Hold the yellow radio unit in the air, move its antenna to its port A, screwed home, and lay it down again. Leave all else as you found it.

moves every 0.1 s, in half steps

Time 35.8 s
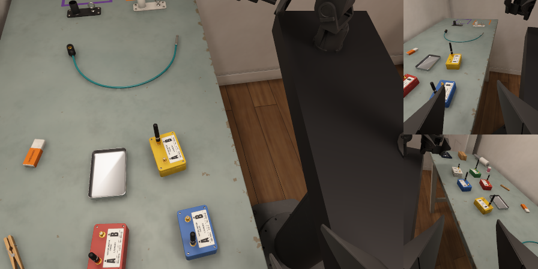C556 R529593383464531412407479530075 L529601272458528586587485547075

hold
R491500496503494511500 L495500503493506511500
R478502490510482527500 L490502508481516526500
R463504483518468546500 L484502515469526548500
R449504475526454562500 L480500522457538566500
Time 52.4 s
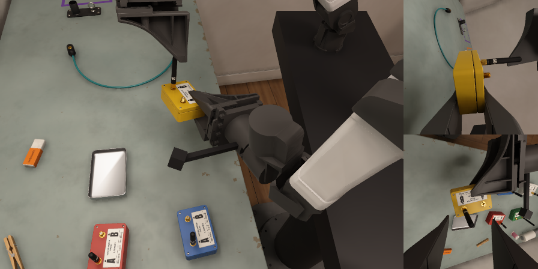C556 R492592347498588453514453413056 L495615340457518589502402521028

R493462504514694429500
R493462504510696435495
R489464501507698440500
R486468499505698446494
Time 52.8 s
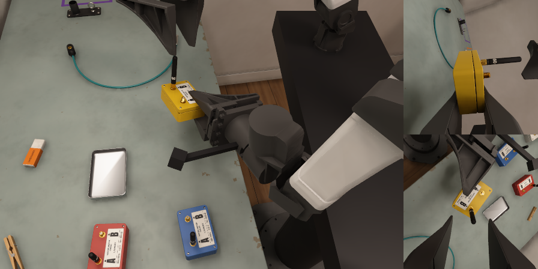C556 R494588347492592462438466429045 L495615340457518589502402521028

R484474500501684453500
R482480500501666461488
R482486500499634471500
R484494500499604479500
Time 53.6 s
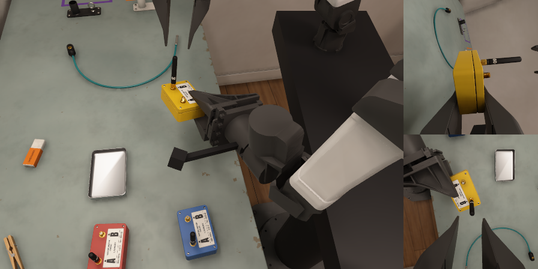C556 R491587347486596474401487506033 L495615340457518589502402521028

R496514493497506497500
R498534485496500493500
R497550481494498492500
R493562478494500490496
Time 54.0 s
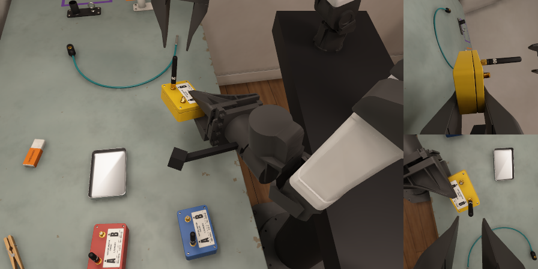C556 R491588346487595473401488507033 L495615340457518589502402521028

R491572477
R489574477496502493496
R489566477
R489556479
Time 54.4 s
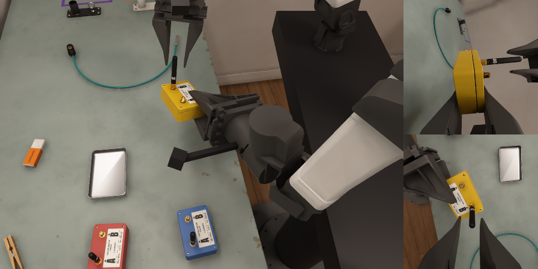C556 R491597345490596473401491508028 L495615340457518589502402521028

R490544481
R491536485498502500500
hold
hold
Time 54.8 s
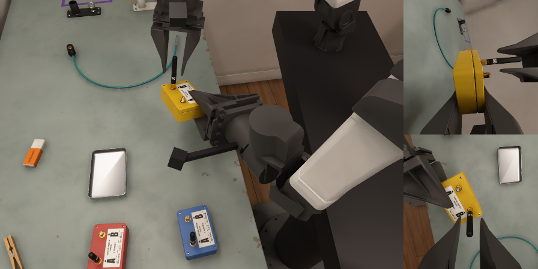C556 R489600344488595472401490508028 L495615340457518589502402521028

R498520491
hold
R501520494499500496472
hold
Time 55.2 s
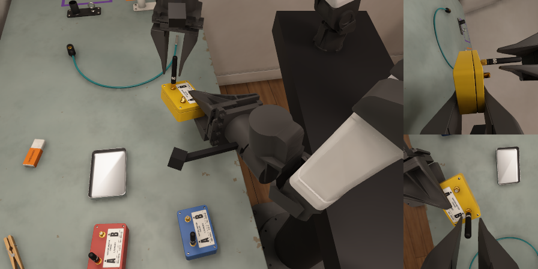C556 R489600343488595472401490508013 L495615340457518589502402521028

hold
L496448509511502515500
R499518498502492499500
R500512500506454510500
R502506500509408523500
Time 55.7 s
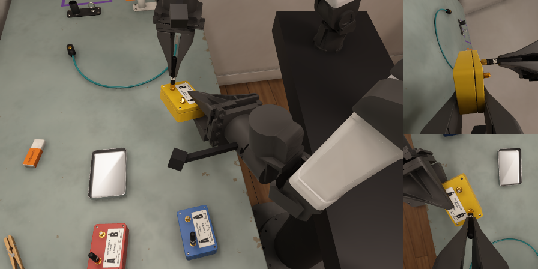C556 R489600343488595472401489505007 L494615340457519588502402521028

R504506499514362536500
R507504498519328546500
R508506500522306553500
R509508506525296558500
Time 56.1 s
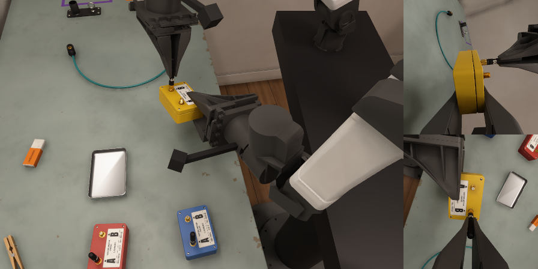C556 R489600342490595472418476448007 L494615339456518588502402521028

R508510510526290560500
R507512512528288561500
R505512512528288561500
R505510512529288559500
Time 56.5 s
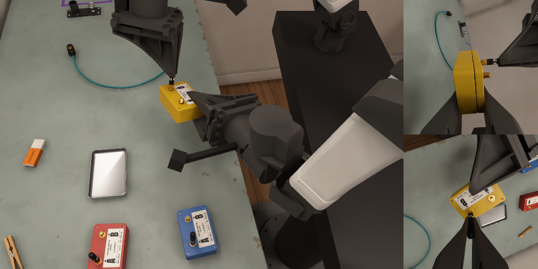C556 R489600342488595472491471405007 L494615339456518588502402521028

R501502511530288563500
R500492508529288567500 L499450512
R497490505529290567500
R497488505529290567500
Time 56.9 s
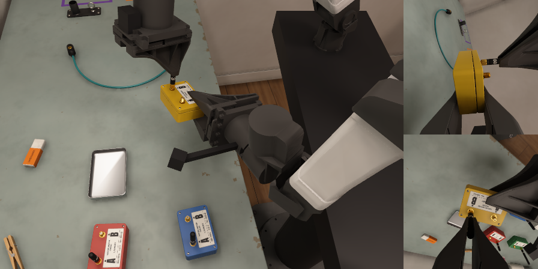C556 R490600343487595471570488430007 L494615340457518588502402521028

R497488503528290569500
R495488503529290567500
R494488500529290567500
R492488498529292567500
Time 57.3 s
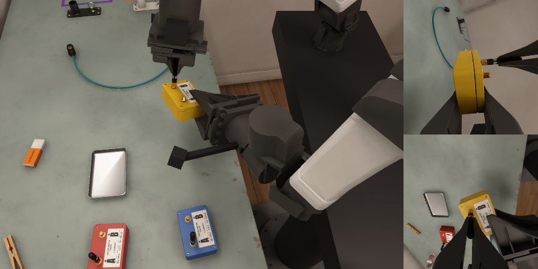C556 R490600344487595471599515505007 L495615340458518589503402521028

R490488498526306562500
R490488498523328557500
R491488496518364546500 L490450506
R491488494512400534500
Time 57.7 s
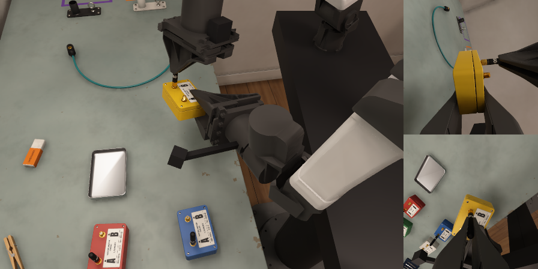C556 R490600344488595471568530567007 L495615340458518589503402521028

R494488492506434524500
hold
hold
hold
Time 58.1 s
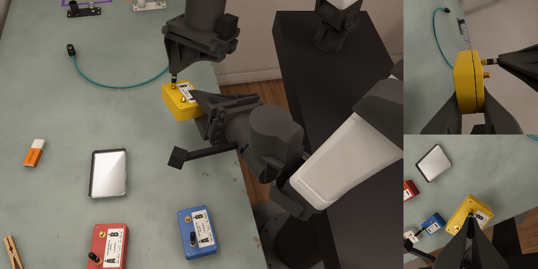C556 R490600344488595471551531580007 L495615340458518589503402521028

R497490497496490507515
hold
R499490498
hold
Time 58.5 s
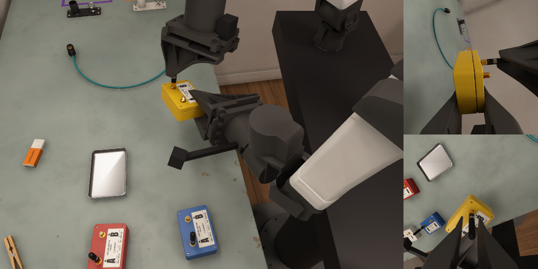C556 R489600343488595471549531581022 L495615340457518589503402521028

R500490500496504501500
R504500501495536488500
R506508501495576472500
R506510501490620458500
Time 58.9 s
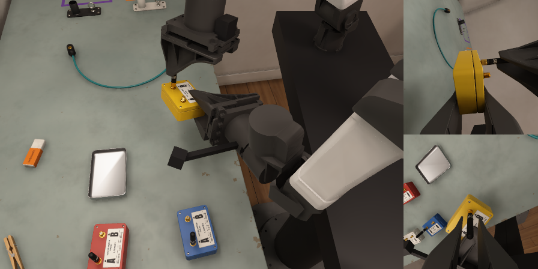C556 R490600344488595471558531576022 L495615340457518589503402521028

R501510502484656447500
R506512501480680439500
R516514502478694433500
R520510501476702430500
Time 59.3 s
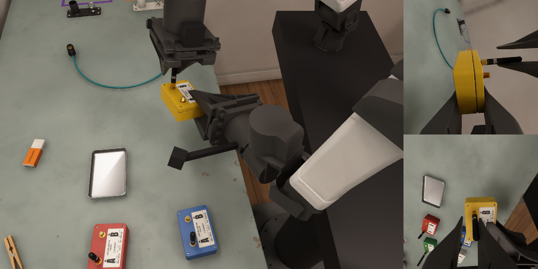C556 R488600343488595471596518521022 L494615340457518589503402521028

R519506499476706430500
R518504500476708430500
R519502499476708430500
R518494494472708431500
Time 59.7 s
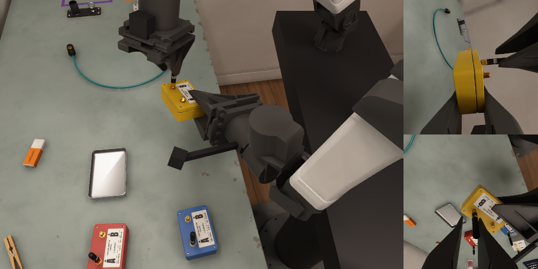C556 R488600345488595470582493443022 L494615340457518589503402521028

R513484491469708435500
R508480485468708436500
R502482484468706436500
R502486484466706436500
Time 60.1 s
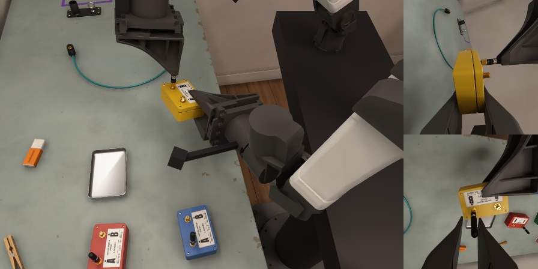C556 R489600345488595471510472405022 L494615340457518589503402521028

R502484484466706436500
R498476485466706440500
R492472484467704442500
R490474483470692447500
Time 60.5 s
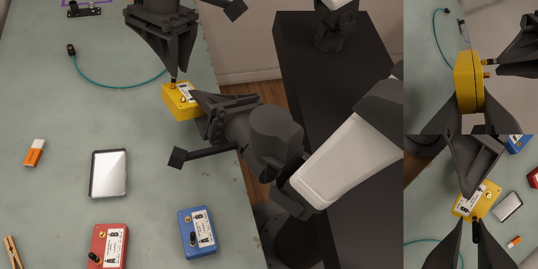C556 R492600344489595471431471433022 L495615340457518589503402521028

R487478484473676450500
R486482488477648459500
R485484492481620468500
R485486494487586478500
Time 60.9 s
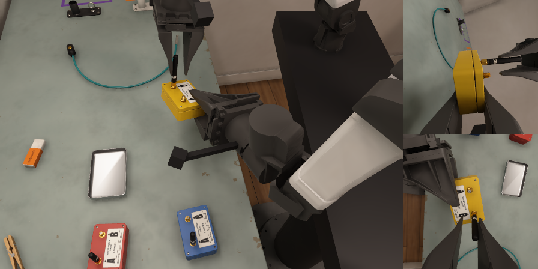C556 R491599343488595470402485489022 L495615340458518589503402521028

hold
hold
hold
R499492498498510501478
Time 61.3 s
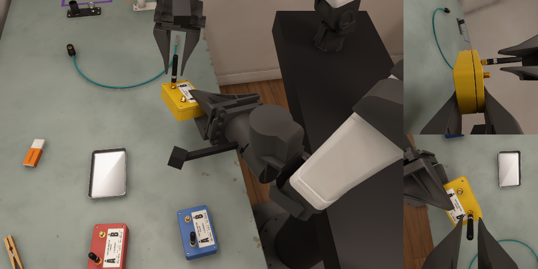C556 R490599343488595470401489506020 L495615340458518589503402521028

R500492498497506503500
hold
hold
R500494498499494506500
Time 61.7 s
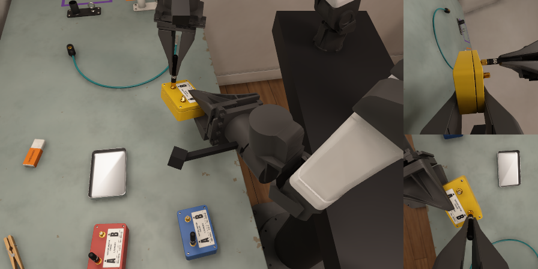C556 R490599343488595470401489507007 L495615340457518589503402521028

R501500502507454514500
R503508505514406526500
R503510505521360538500
R503512503528326546500 L494452507511500513500
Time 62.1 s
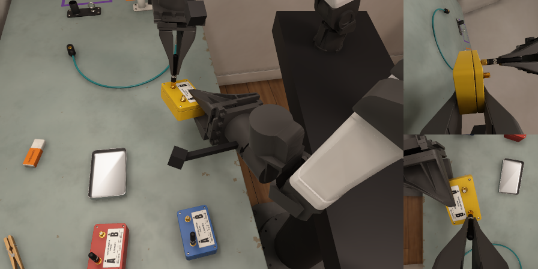C556 R490599343488595471404482480007 L494615340457518589503402521028

R505514503528306554500
R507512506529296559500
R506512510528290561500
R503512511530286563500
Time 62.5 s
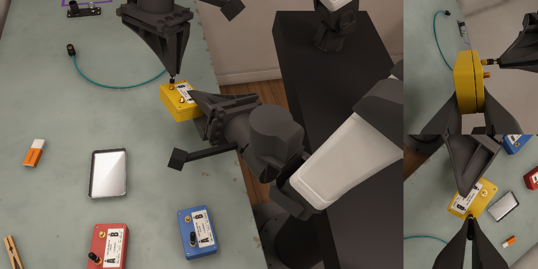C556 R490599342489595472452470418007 L494615339456518588503402521028

R501510511530286563500
R500508510530286563500
R496500509529288565500
R494492507528290569500
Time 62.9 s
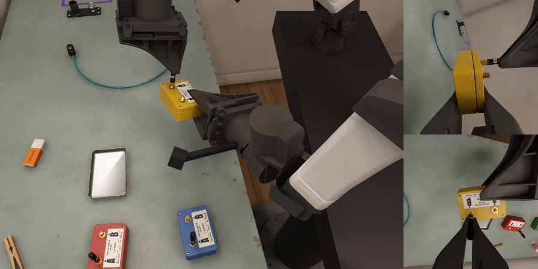C556 R491599343487595472537479410007 L494614340456518588504402521028

R493490504528292569500
R491488502528292569500
R491486502530294569500
R490486500531294567500
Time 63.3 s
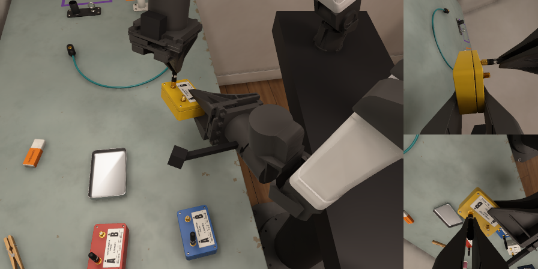C556 R491599344486595472594504466007 L495615340458518589504402522028

R488486497531294567500
R489486495531296565500
R488486497530310561500 L492454506
R488486499527330556500
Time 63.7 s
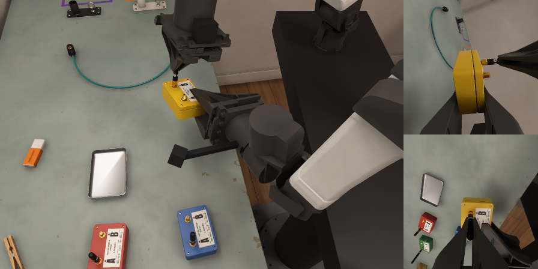C556 R490599345485595472586526544007 L495615340458518589504402521028

R488486499522366545500
R488488499516402535515
R491488496511434523500
hold
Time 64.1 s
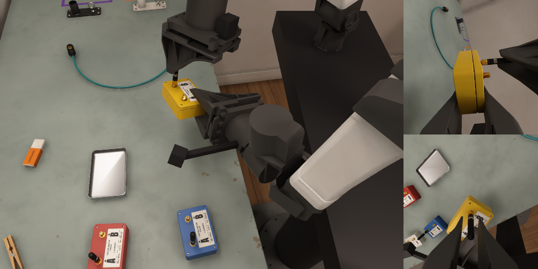C556 R490599345486595472554531578022 L495615340458518589504402521028

hold
R496490501500494506500
R500500502498528493500
R504510501494568476500
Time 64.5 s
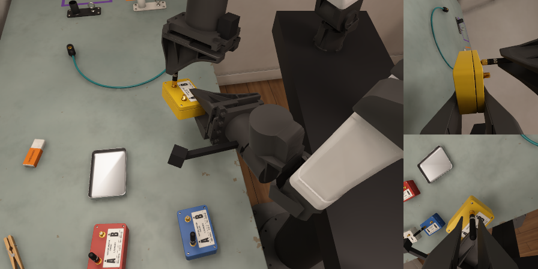C556 R489599344486595472549531581022 L495615340458518589504402521028

R503512503487612462500
R500512502482650450500
R502514499475676442500
R515514500473692436500
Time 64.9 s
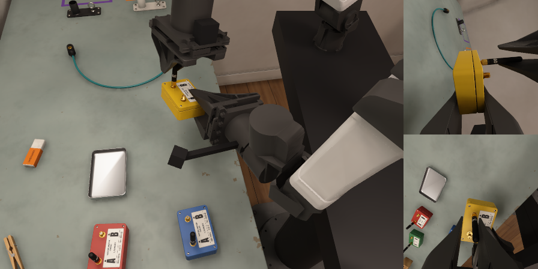C556 R488599344486595472583526550022 L495615340458518589504402521028

R517510498471702433500
R517506496471708433500
R515504498472710431500
R516502496472712431500
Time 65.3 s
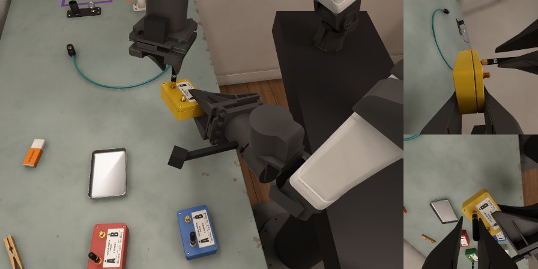C556 R488600345487595472593501463022 L495615340457518589504402521028

R512496493469710435500
R509490488466708438500
R504484484464708439500
R500480484464708439500
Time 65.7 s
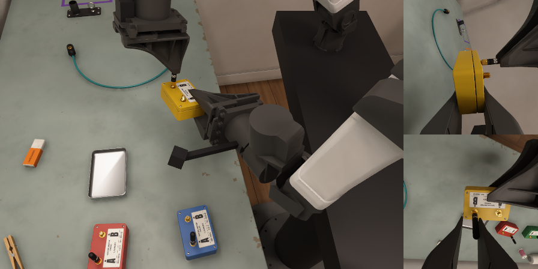C556 R489600346487595471543479412022 L494615340457518589504402521028

R500482484464708437500
R500478485464708437500
R495474486466708440500
R491474487465706442500
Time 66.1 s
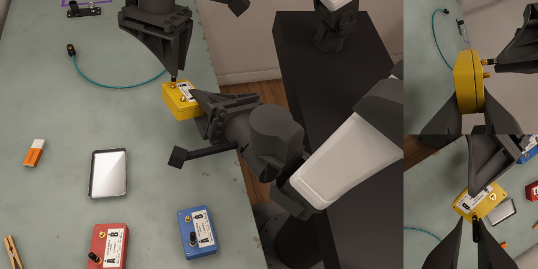C556 R491600345488595471449469420022 L495615340457518589504402521028

R489476485468694445500
R487478484469678449500
R484482488473650458500
R484484490479622468500
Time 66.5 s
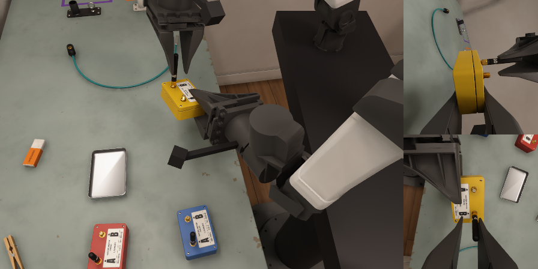C556 R491599344488595470405481477022 L495615340457518589504402521028

R485486492483588477500
R485486494
hold
hold
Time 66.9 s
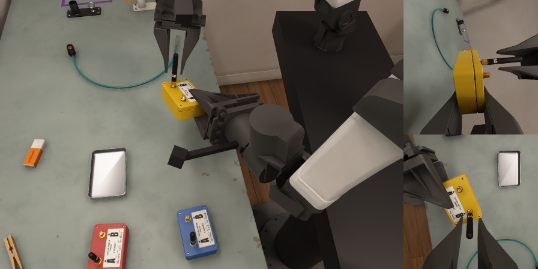C556 R489599344487595470401488505022 L495615340457518589504402521028

R499488496496510501478
hold
hold
hold
R499490498499494506500
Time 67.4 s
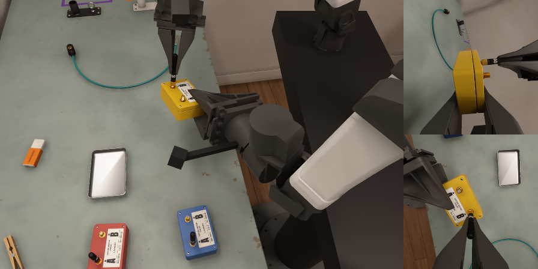C556 R490599343488595470401489507007 L494615340457518589504402521028

R500500502506454516500
R500508506516408527500
R503510505523362541500
R503512503527326548500
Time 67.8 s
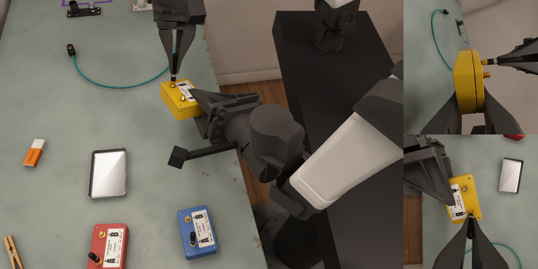C556 R489599344487595471404481480007 L494614340457517588504402521028

R505514503530306555500
R507512506531294559500
R506512508530288561500
R506512510532286564500
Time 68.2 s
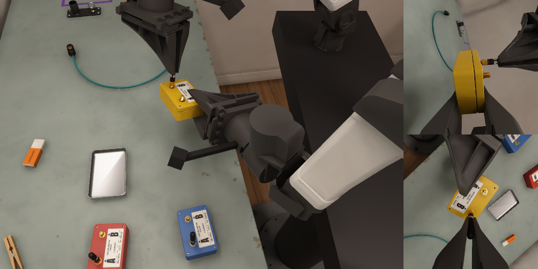C556 R490599343488595471452469418007 L494614340456517588504402521028

R506512510532286562500
R504510509532286562500
R500502508533288566500
R497494505533290568500
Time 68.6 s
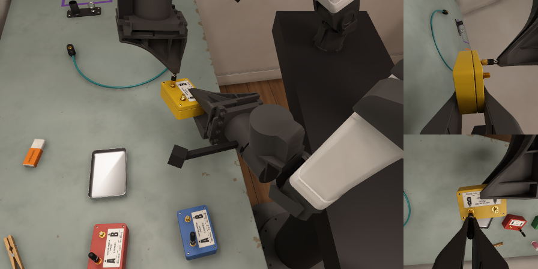C556 R490599343486595472537479409007 L494614340457517589505402521028

R495490503533292568500
R493488502531292567500
R494486500531292567500
R494486500533292568500
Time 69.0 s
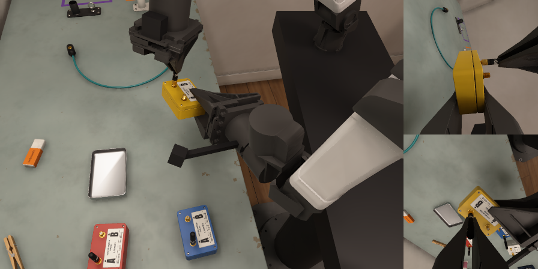C556 R491599344485595472594505466007 L495615340458518589505402522028

R492486498533292566500
R490486498533296566500
R488486499532310562500
R487486501530332555500
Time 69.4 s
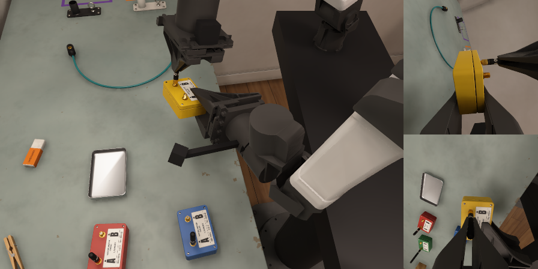C556 R491599345485595472585527544007 L495615340459518589505402522028

R488486499524366545500
R488486499516402535515
R490486498
hold
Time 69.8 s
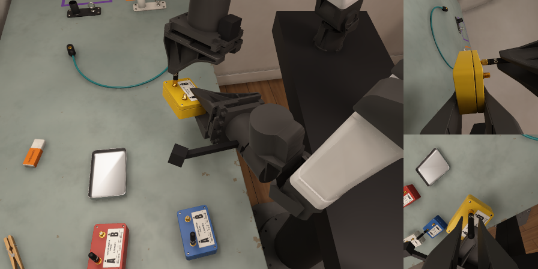C556 R490599345485595473554531578022 L495614340458518589504402521028

hold
R494490500500494506500
R500500500498528491500
R504510499494566476500
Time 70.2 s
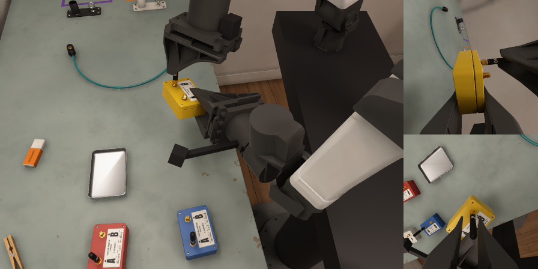C556 R490599344484595472550532580022 L495614340458518589504402521028

R504512501487612462500
R500512500480650450500
R504514499476676440500
R515514500471692435500
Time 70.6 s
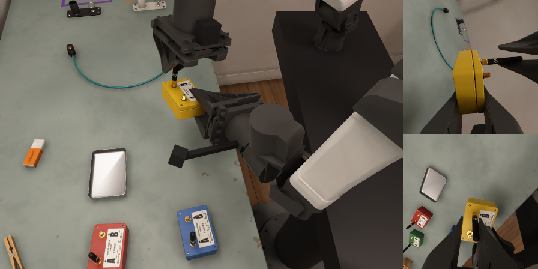C556 R488599344486595473587525542022 L495615340458518589504402521028

R516508500469702435500
R517504498469706435500
R517502498469708433500
R515502498470710431500
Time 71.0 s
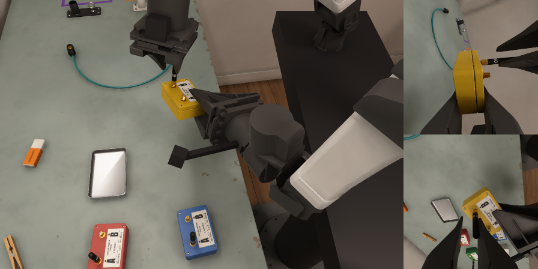C556 R488599345486595471593503463022 L495615340457518589504402521028

R514498495467710432500
R510494492465710434500
R507486489465708436500
R504480484462708437500
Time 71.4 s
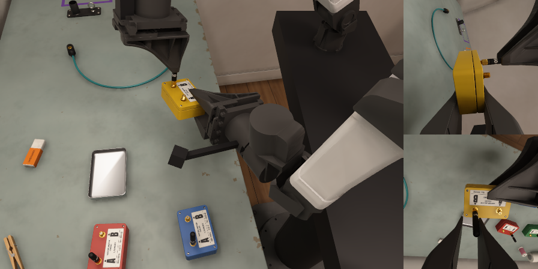C556 R489599346485595471543480412022 L495615340457518589504402521028

R504482484462706437500
R504482484462708437500
R498474485462708439500
R491470485463706441500
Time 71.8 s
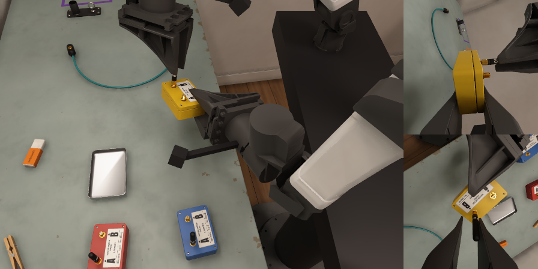C556 R491600346487595472459469414022 L495615340457518589504402521028

R487472484464694446500
R486478482467676451500
R485482484471648460500
R484484488477618468500
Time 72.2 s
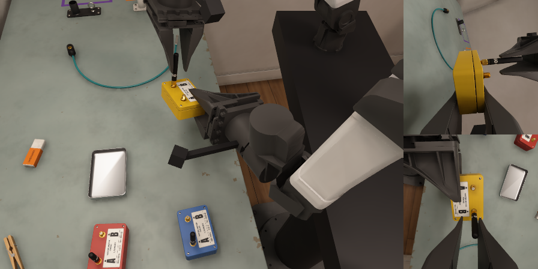C556 R491598344487595471407478470022 L495615340457518589504402521028

R484484492483586479500
hold
hold
hold
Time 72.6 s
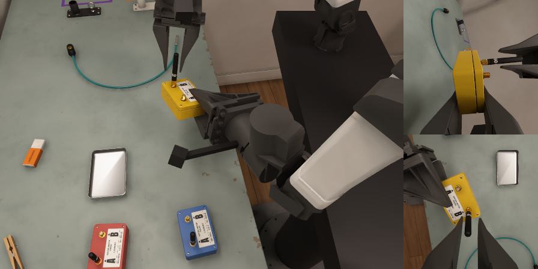C556 R489598344486595471401487505022 L495614340457518589504402521028

R500488494494510500478
hold
hold
hold
R499488498498494508500
